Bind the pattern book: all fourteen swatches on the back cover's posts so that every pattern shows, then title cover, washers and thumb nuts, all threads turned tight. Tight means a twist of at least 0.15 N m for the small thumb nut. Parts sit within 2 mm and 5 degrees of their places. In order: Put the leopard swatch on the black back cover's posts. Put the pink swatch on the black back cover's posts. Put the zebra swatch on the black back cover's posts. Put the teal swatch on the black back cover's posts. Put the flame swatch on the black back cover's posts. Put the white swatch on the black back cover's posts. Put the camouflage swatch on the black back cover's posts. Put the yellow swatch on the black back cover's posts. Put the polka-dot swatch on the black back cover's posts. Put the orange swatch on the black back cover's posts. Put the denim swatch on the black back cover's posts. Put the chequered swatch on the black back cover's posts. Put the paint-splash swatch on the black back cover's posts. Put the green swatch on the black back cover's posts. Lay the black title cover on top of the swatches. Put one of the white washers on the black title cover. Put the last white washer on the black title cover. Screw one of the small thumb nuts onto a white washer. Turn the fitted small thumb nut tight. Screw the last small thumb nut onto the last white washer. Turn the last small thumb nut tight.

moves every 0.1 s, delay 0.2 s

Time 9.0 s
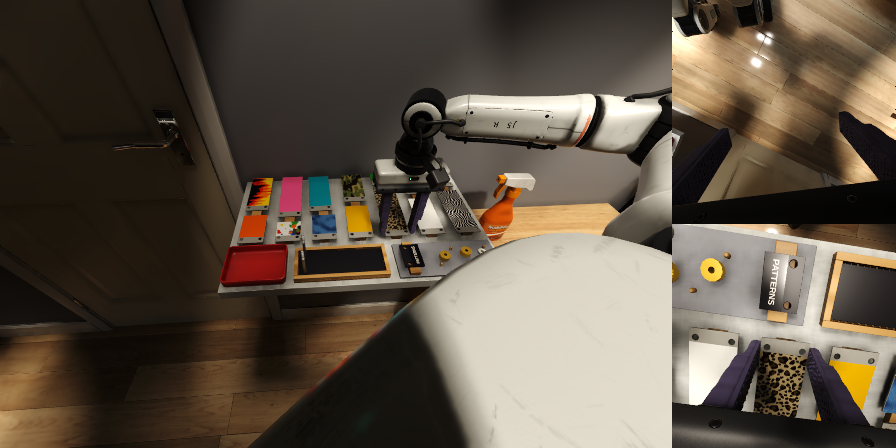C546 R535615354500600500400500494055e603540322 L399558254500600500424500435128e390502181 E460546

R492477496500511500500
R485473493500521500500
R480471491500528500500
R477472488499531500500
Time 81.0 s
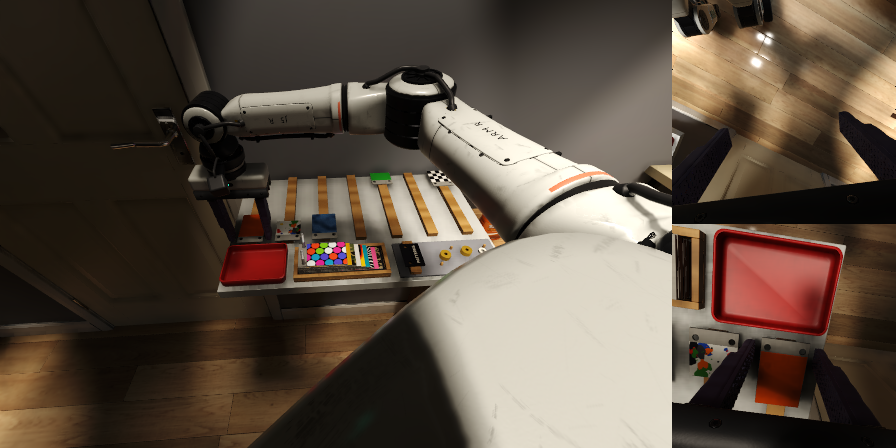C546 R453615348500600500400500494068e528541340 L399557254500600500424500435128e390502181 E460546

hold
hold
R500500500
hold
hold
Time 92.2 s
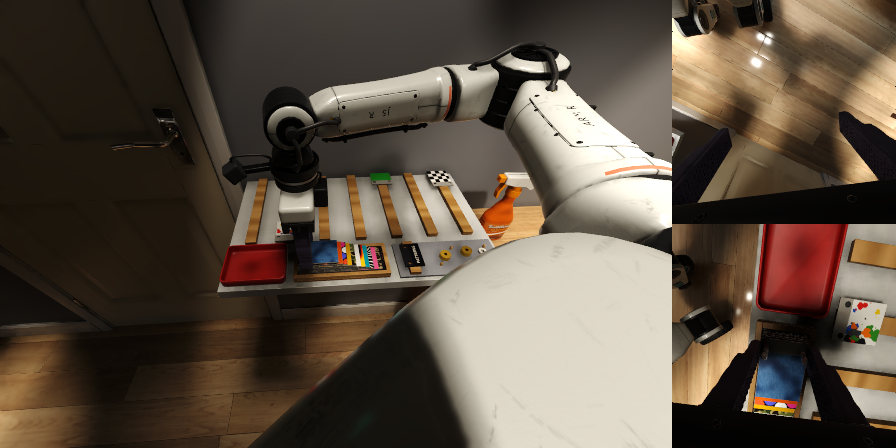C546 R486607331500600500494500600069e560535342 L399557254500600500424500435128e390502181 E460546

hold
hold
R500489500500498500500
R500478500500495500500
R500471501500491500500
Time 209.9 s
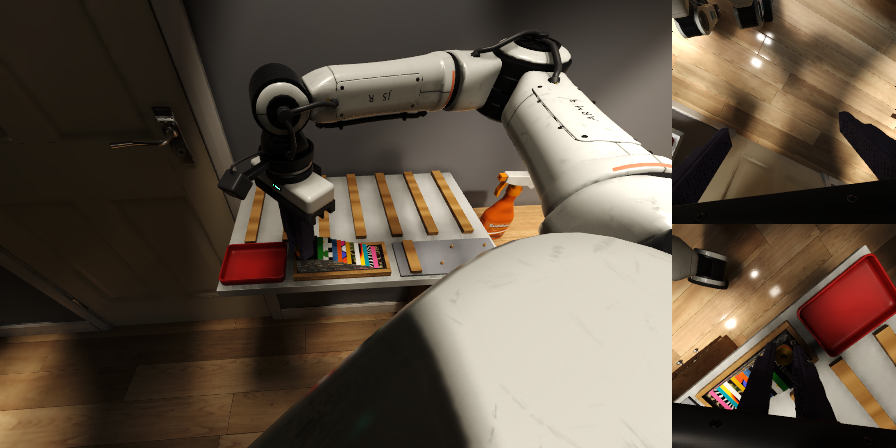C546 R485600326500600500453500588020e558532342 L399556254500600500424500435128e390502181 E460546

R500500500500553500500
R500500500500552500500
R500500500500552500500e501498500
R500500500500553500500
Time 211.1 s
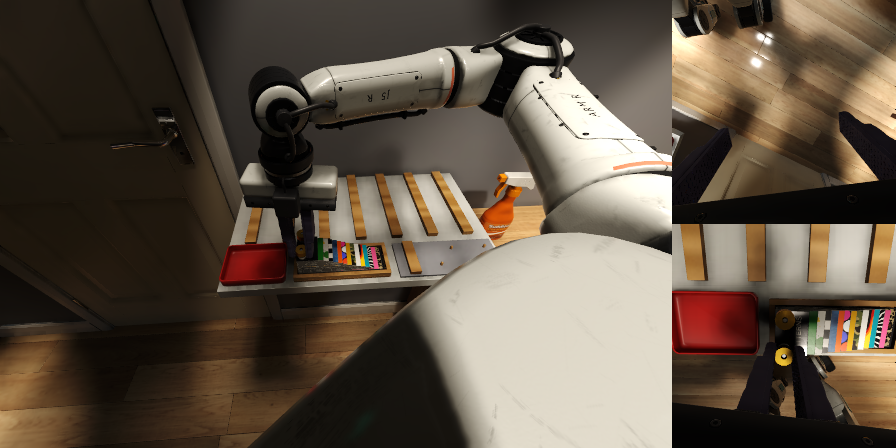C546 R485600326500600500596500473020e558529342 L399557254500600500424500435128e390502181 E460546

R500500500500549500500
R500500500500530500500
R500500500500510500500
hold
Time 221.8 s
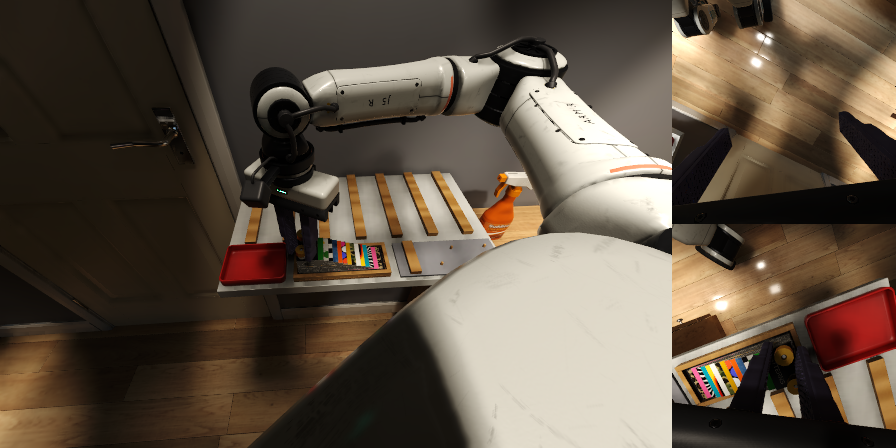C546 R485601326500600500401500515028e558535342 L399557254500600500424500435128e390502181 E460546

R500500500500450500500
R500500500500450499500
R500500500501449500500e500499500
R500500500500449500500
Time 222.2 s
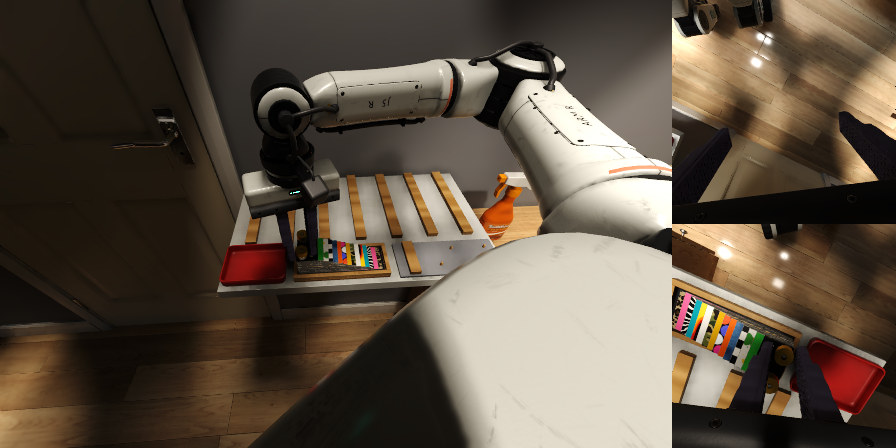C546 R485601326500600500414500450028e558535342 L399557254500600500424500435128e390502181 E460546

R500500500500449500500
R500500500500459500500
R500500500500480500500
hold
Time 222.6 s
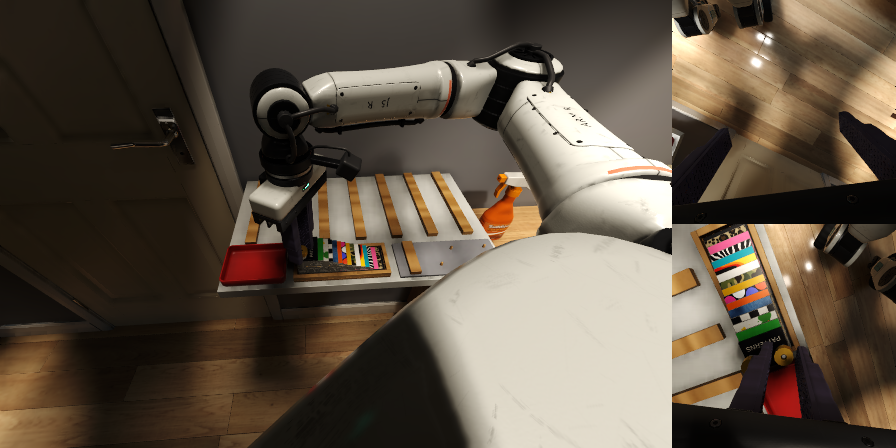C546 R485601326500600500472500404028e558536342 L399557254500600500424500435128e390502181 E460546

R500500500
R500500500500500500481
hold
hold
hold
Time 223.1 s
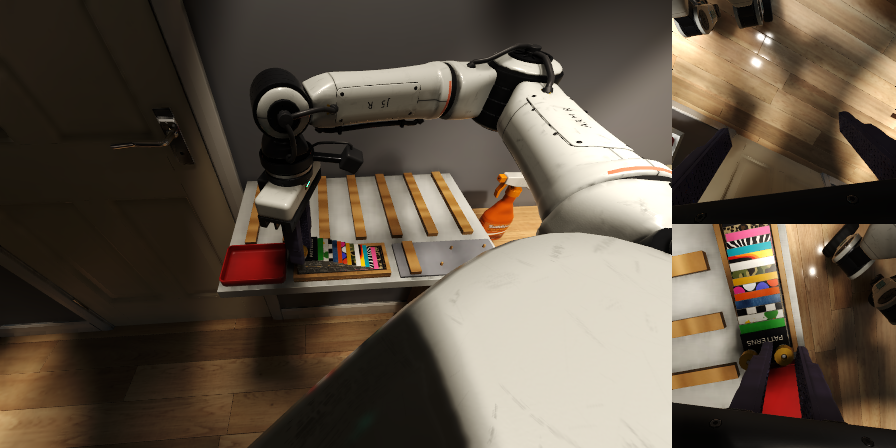C546 R485601326500600500474500404022e558536342 L399557254500600500424500435128e390502181 E460546

hold
hold
R500500500500510500500
R500500500500531500500e501497500
R500500500500545500500
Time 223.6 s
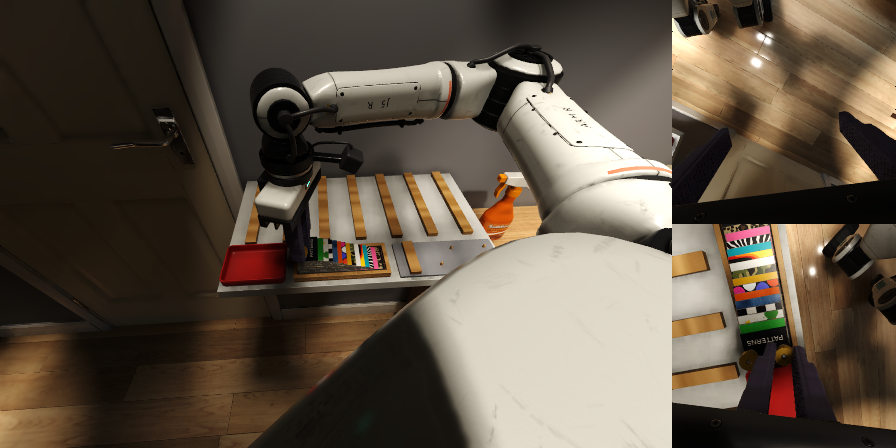C546 R485601326500600500468500405020e558536342 L399557254500600500424500435128e390502181 E460546

R500500500500550500500
R500500500500551500500
R500500500500551500500e498496499
R500500500500551500500
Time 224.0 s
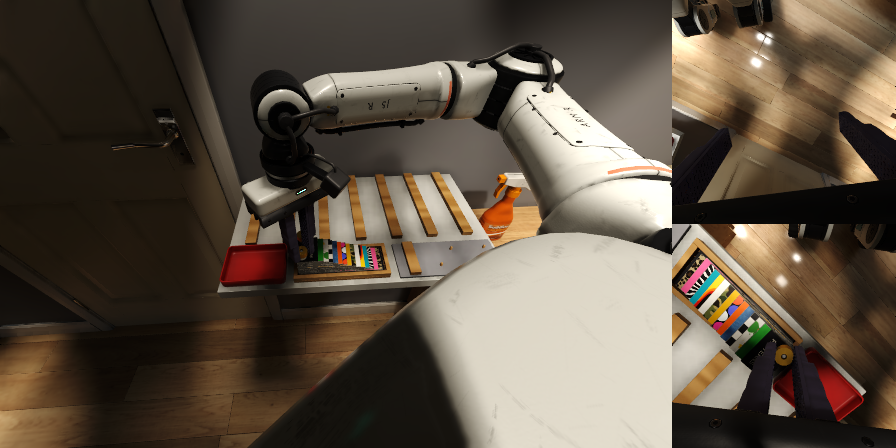C546 R485601326500600500408500461020e558536342 L399557254500600500424500435128e390502181 E460546

R500500500500550500500
R500500500500550500500
R500500500500551500500
R500500500500551500500e500496500
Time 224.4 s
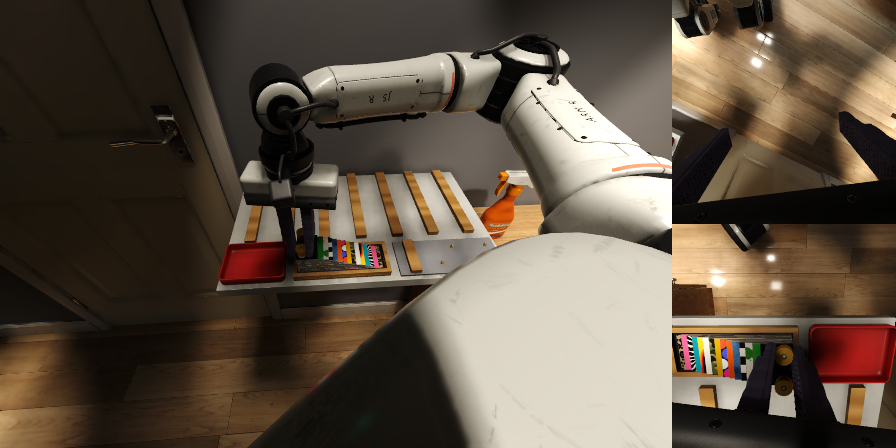C546 R485600326500600500404500528020e558533342 L399556254500600500424500435128e390502181 E460546

R500500500500551500500
R500500500500551500500
R500500500500551500500
R500500500500551500500e501498500
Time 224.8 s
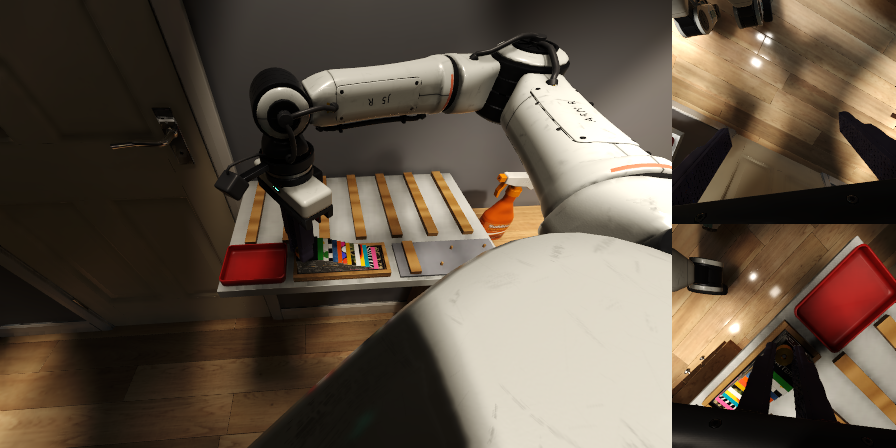C546 R485601326500600500461500592020e558533342 L399557254500600500424500435128e390502181 E460546

R500500500500551500500
R500500500500550500500
R500500500500550500500e501497500
R500500500500551500500
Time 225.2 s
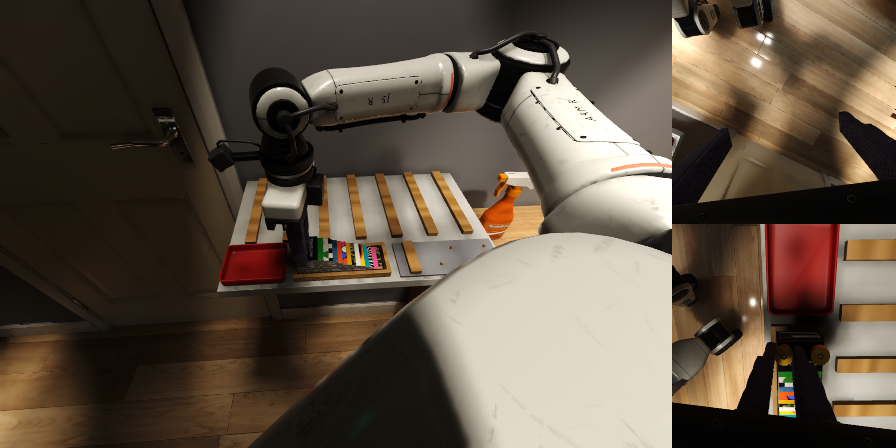C546 R485601326500600500537500593020e558533342 L399557254500600500424500435128e390502181 E460546

R500500500500551500500
R500500500500551500500e499496499
R500500500500551500500
R500500500500551500500
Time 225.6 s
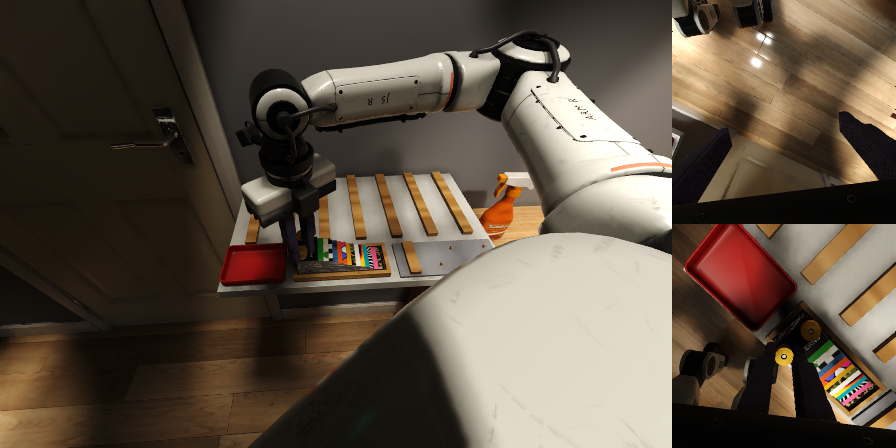C546 R485601326500600500588500548020e558531342 L399557254500600500424500435128e390502181 E460546

R500500500500551500500
R500500500500551500500
R500500500500550500500
R500500500500550500500e501496500
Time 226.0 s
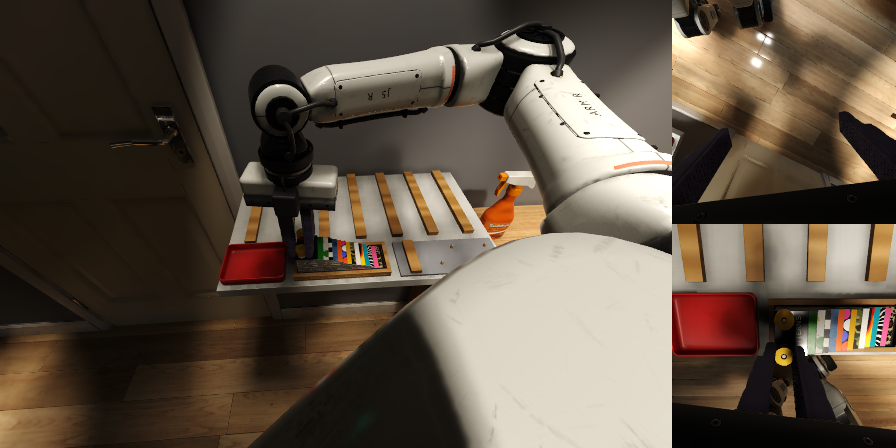C546 R485600326500600500596500472020e558530342 L399556254500600500424500435128e390502181 E460546

R500500500500551500500
R500500500500541500500
R500500500500521500500
hold
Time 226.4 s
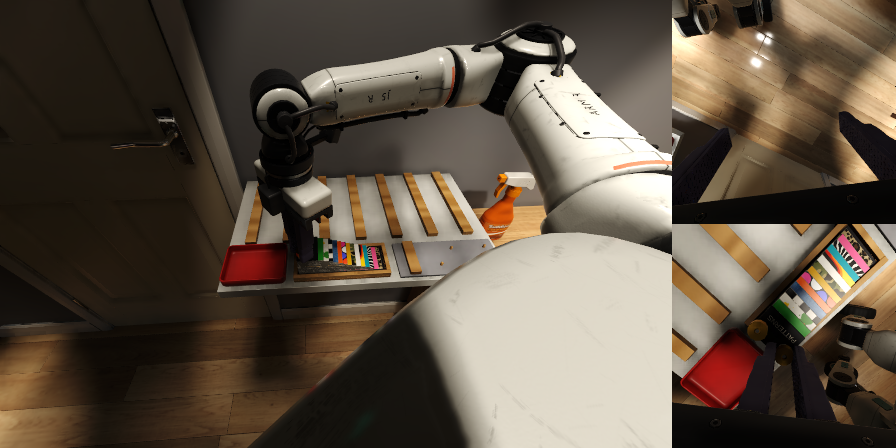C546 R485601326500600500554500416020e558530342 L399557254500600500424500435128e390502181 E460546

hold
R500500500500499500510
R500500500500500500508
hold
hold
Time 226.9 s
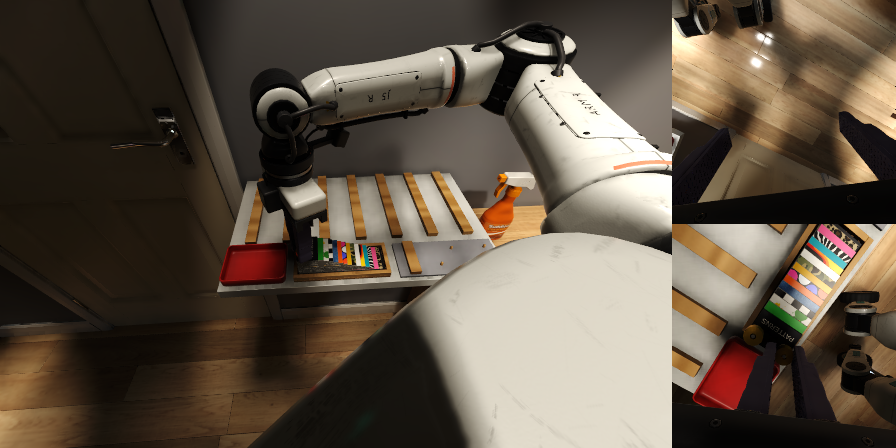C546 R485601326500600500549500413020e558530342 L399557254500600500424500435128e390502181 E460546

R500500500500497500500
R500500500500480500500
R500500500500460500500e501499500
R500500500501451500500
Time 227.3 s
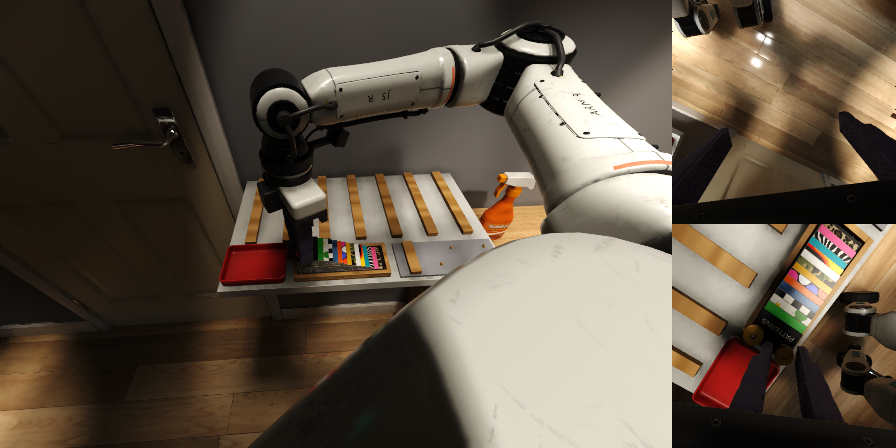C546 R485601326500600500560500420028e558531342 L399557254500600500424500435128e390502181 E460546

R500500500501449500500
R500500500500449500500
R500500500500450500500
R500500500500450500500e500500500
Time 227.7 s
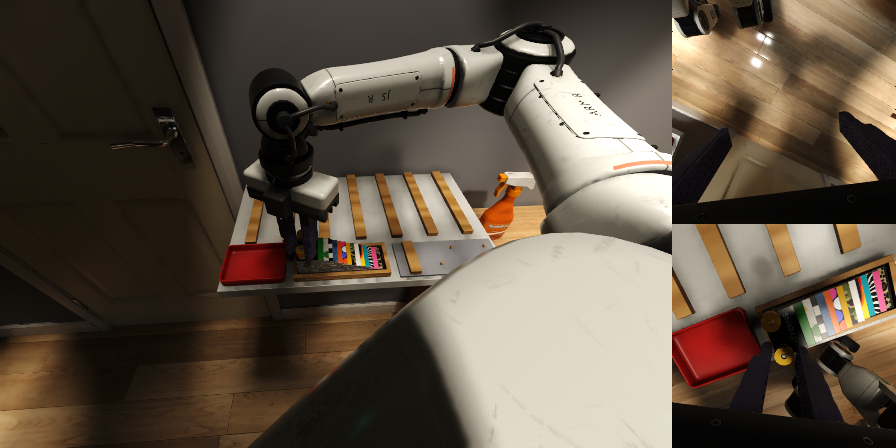C546 R485601326500600500597500475028e558531342 L399557254500600500424500435128e390502181 E460546

R500500500500449500500
R500500500500449500500
R500500500500449500500
R500500500500449500500
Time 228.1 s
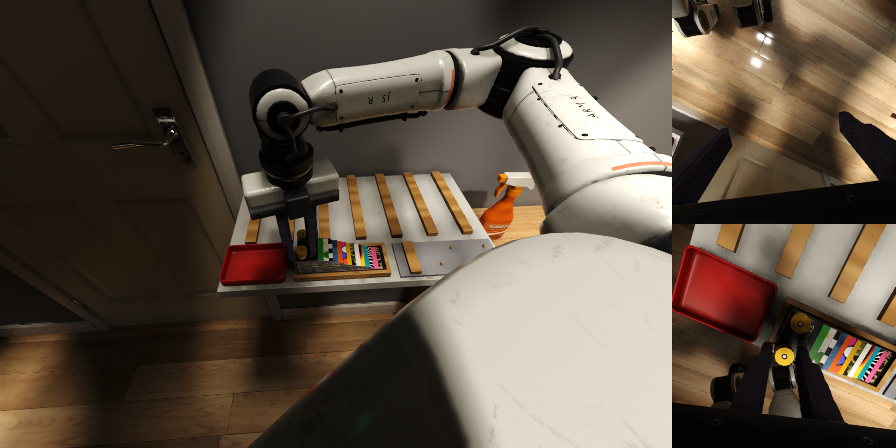C546 R485601326500600500586500551028e558532342 L399557254500600500424500435128e390502181 E460546

R500500500500450500500e501500500
R500500500500450500500
R500500500500449500500
R500500500500449500500
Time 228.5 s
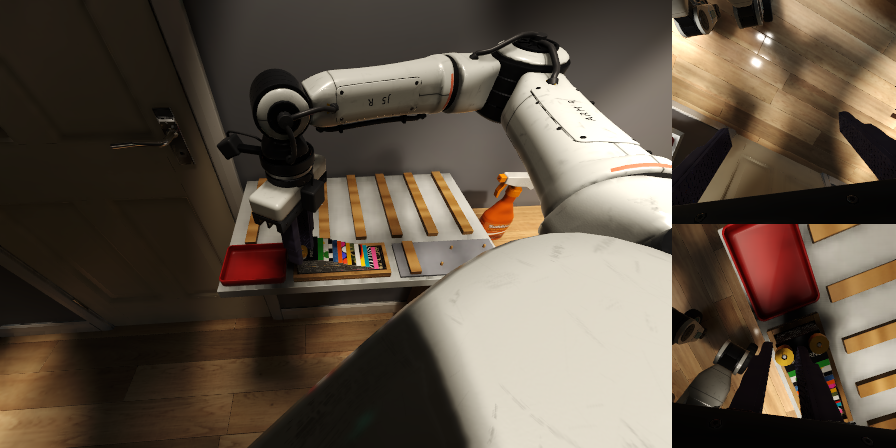C546 R485601326500600500516500599028e558533342 L399557254500600500424500435128e390502181 E460546

R500500500500449500500e500500500
R500500500500449499500
R500500500500449500500
R500501500500450500500
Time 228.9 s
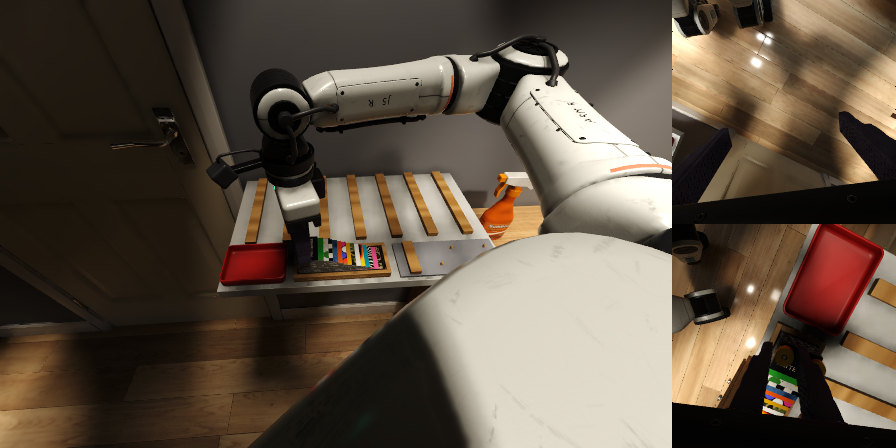C546 R485601326500600500449500586028e558533342 L399557254500600500424500435128e390502181 E460546

R500500501500450500500e501500500
R500500500500449500500
R500499500500449500500
R500500500500449500500
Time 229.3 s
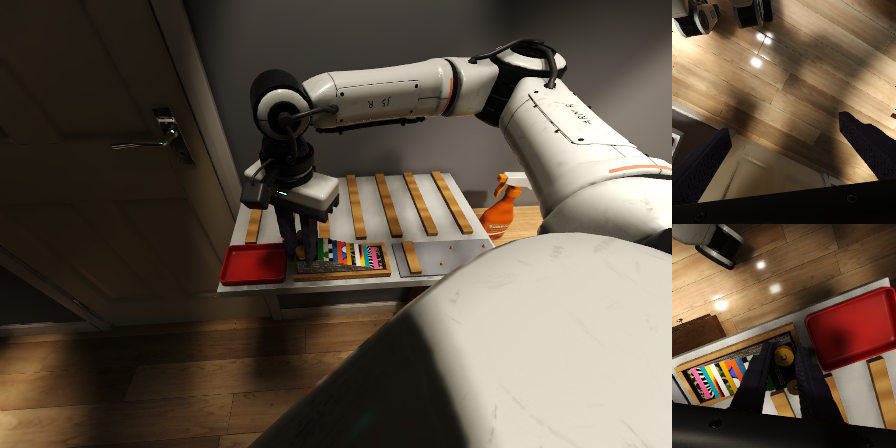C546 R485601326500600500403500525028e558534342 L399557254500600500424500435128e390502181 E460546

R500500500500449500500e500500500
R500500500500449500500
R500500500501450500500
R500501500501450500500
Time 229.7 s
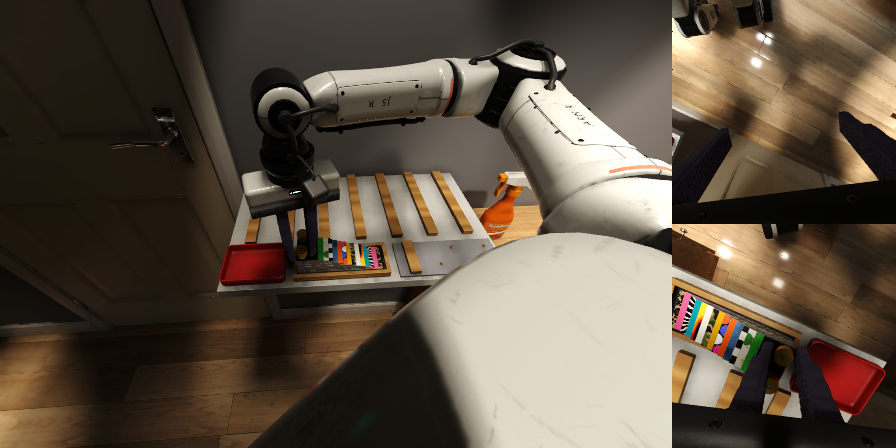C546 R485601326500600500414499449028e558535342 L399557254500600500424500435128e390502181 E460546

R500500500500452499500e498498500
R500500500500469499500
R499499500500489500500
R500500500500498500500
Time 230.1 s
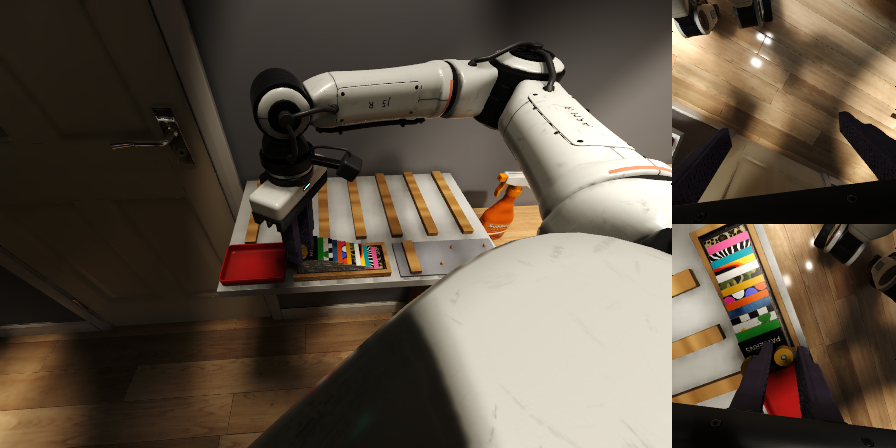C546 R485600326500600500472500404028e558534342 L399556254500600500424500435128e390502181 E460546

R500500500500500500481
hold
R500500500
hold
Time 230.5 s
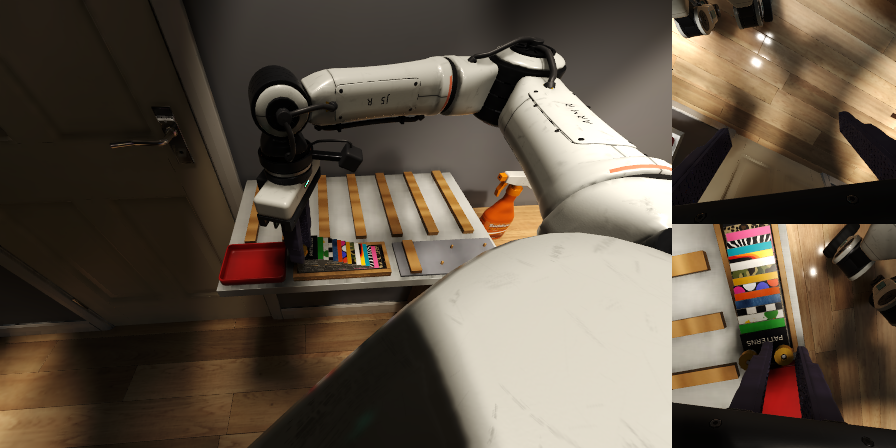C546 R485600326500600500474500404026e558534342 L399556254500600500424500435128e390502181 E460546

R500500500500503500500
R500500500500521500500
R500500500500541500500
R500500500500550500500
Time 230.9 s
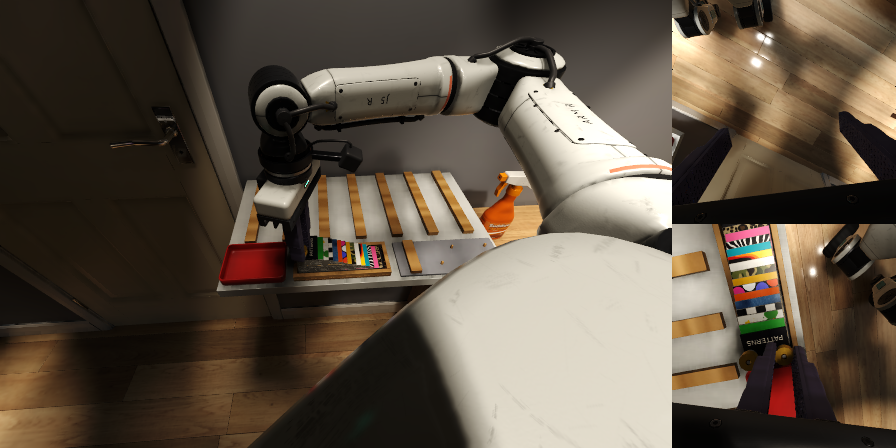C546 R485600326500600500468500405020e558534342 L399556254500600500424500435128e390502181 E460546

R500500500500552500500
R500500500500553500500e501497500
R500500500500553500500
R500500500500553500500
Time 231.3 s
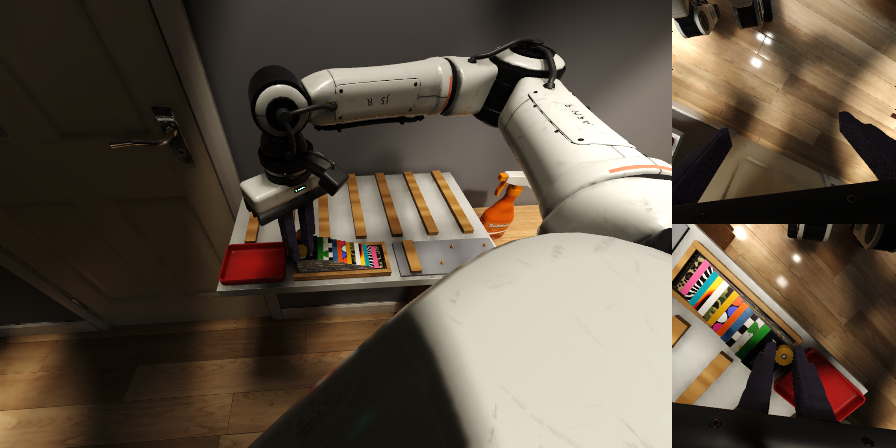C546 R485600326500600500411500454020e558534342 L399556254500600500424500435128e390502181 E460546

R500500500500553500500
R500500500500552500500e501497500
R500500500500552500500
R500500500500553500500
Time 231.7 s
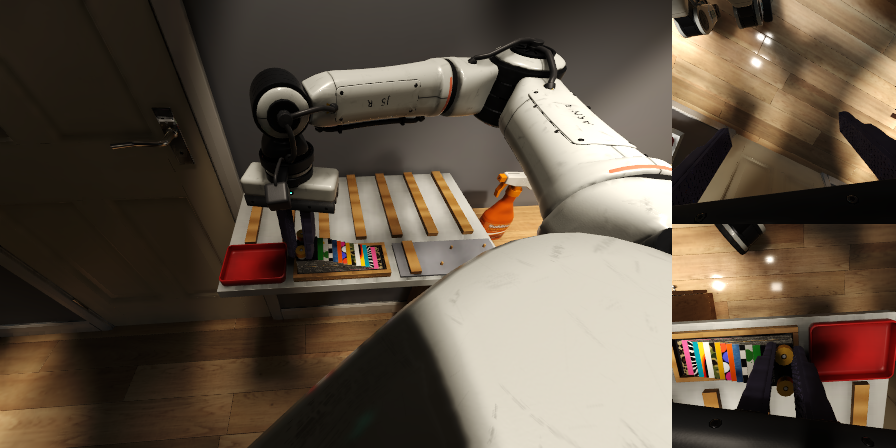C546 R485601326500600500406500534020e558534342 L399557254500600500424500435128e390502181 E460546

R500500500500553500500e498497499
R500500500500553500500
R500500500500553500500
R500500500500553500500
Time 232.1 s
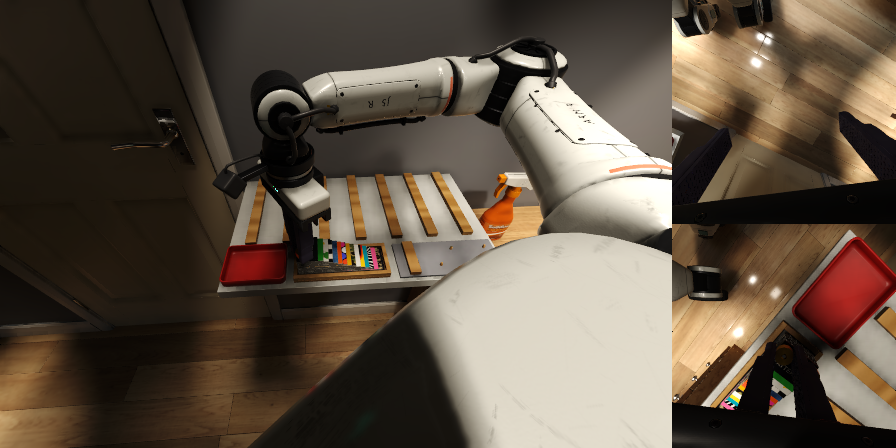C546 R485601326500600500460500592020e558533342 L399557254500600500424500435128e390502181 E460546

R500500500500552500500
R499500500500552500500e500496500
R500500500500553500500
R500500500500553500500
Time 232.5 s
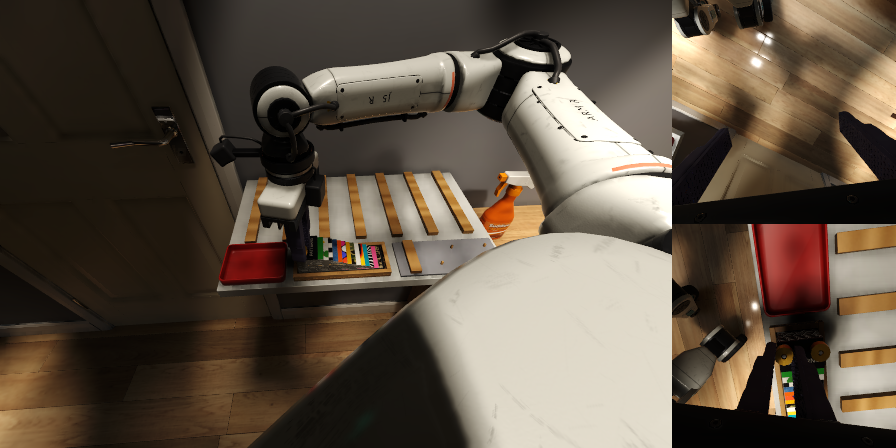C546 R485601326500600500539500592020e558532342 L399556254500600500424500435128e390502181 E460546

R500500500500553500500
R500500500500553500500e500497500
R500500500500553500500
R500500500500553500500
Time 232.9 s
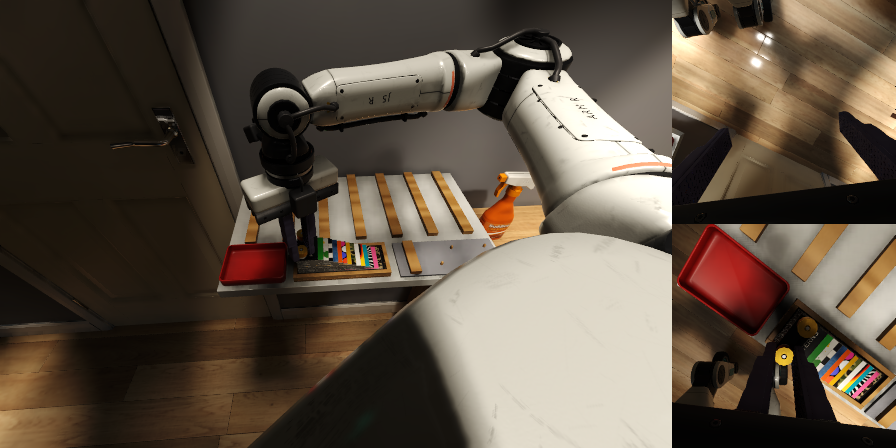C546 R485601326500600500597500526020e558532342 L399557254500600500424500435128e390502181 E460546

R500500500500551500500e499495499
R500500500500534500500
R500500500500513500500
hold
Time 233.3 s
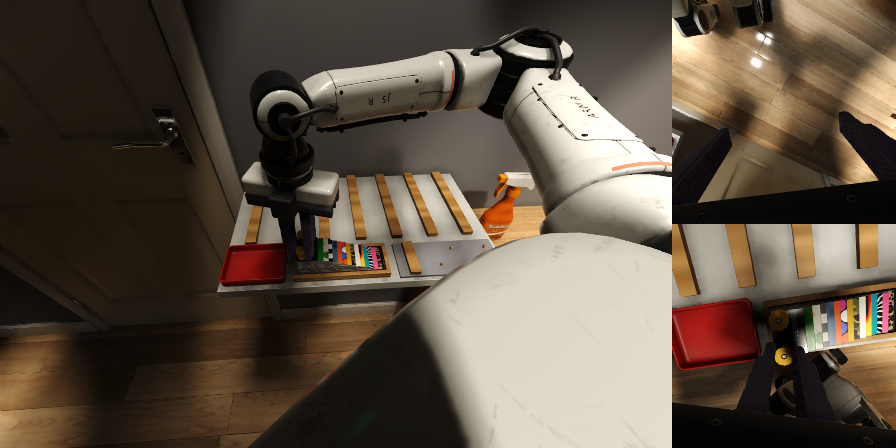C546 R485601326500600500593500462021e558530342 L399557254500600500424500435128e390502181 E460546

hold
R500500501500501500510
R500500501500501500507
hold
hold
